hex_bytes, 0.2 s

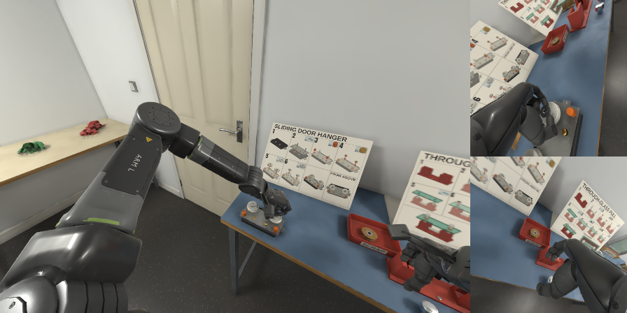R 405 441 173, -1 100 0, 68 0 74, 56, tips 15 11 124, 24 82 125, 6 82 125, -10 40 66, -21 39 59. L 149 535 398, -1 100 0, -97 -1 -25, 10, tips 17 -30 106, 18 -65 107, 7 -45 63, -10 -42 56, -22 -42 51. Base. Camera 577, -1 54 84, 100 1 0

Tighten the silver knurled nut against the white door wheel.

7FA8008008008008006A58008008008008008008008008008008008008008008008097F37FD7F57F2981FFF80A7F480180080D800800800800800800800800800800800800800
